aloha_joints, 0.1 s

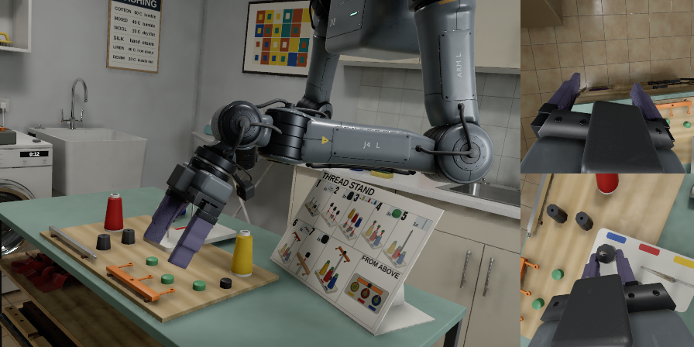R joints -9 25 -32 90 19 -50 46, 423 -279 902, 51 -20 -84, -39 -92 -2, 33. L joints -17 11 -1 114 11 -71 18, 427 333 1037, 44 18 -88, 39 -92 0, 94. Torso joints 692. Base. Camera 419 979 1280, -18 -97 -19, -98 16 10
[-0.290, 0.185, -0.020, 1.987, 0.196, -1.242, 0.313, 1.00, -0.151, 0.443, -0.553, 1.578, 0.327, -0.877, 0.799, 0.35, 0.692, 0.000, 0.000, 0.000]

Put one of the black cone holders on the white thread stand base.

[-0.289, 0.184, -0.020, 1.987, 0.195, -1.242, 0.313, 1.00, -0.123, 0.402, -0.564, 1.450, 0.321, -0.790, 0.809, 0.24, 0.692, 0.000, 0.000, 0.000]
